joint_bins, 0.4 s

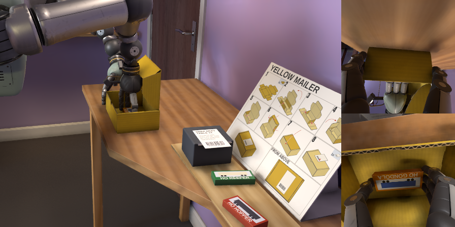R joints 104 -6 -113 88 -66 14 96, 467 95 846, 0 0 -100, 3 100 0, 105, tips 0 -62 146, 23 60 147, 0 61 147, -23 61 147. L joints 101 70 -124 110 -31 33 -43, 466 205 865, 1 -77 -64, 100 1 0, 126, tips 0 84 140, 23 -75 145, 0 -78 144, -23 -80 143. Torso joints 674. Base. Camera 159 -1180 1386, 31 87 -38, 95 -32 5

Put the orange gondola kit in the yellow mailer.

132 128 126 130 131 131 130 217 128 120 127 128 132 128 128 132 128 128 133 127 128 128 128 128 128 128 128 255 128 128 128 128 128 128 128 128 128 128 128 128 128 128 128 128
